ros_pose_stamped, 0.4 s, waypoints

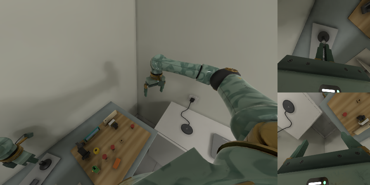R 478 -320 1188, -1 0 -100, 3 100 0, 110. L 456 447 975, 1 0 -100, -64 -77 0, 7. Base. Camera 93 -35 1607, 68 -31 -67, -41 -91 0
right_pose: {position: {x: 0.4783, y: -0.3202, z: 1.1884}, orientation: {x: -0.014, y: -1.000, z: -0.001, w: 0.004}}
right_gripper: {position: 0.1100}
left_pose: {position: {x: 0.4562, y: 0.4466, z: 0.9755}, orientation: {x: -0.940, y: 0.342, z: -0.003, w: 0.000}}
left_gripper: {position: 0.0067}
base: {forward: 0.0000, left: 0.0000, turn_left: 0.000}

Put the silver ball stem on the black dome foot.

right_pose: {position: {x: 0.4776, y: -0.3199, z: 1.1881}, orientation: {x: -0.014, y: -1.000, z: -0.001, w: 0.004}}
left_pose: {position: {x: 0.4569, y: 0.4466, z: 0.9668}, orientation: {x: -0.939, y: 0.345, z: 0.002, w: -0.001}}
left_gripper: {position: 0.0002}
base: {forward: 0.0000, left: -0.0002, turn_left: 0.000}
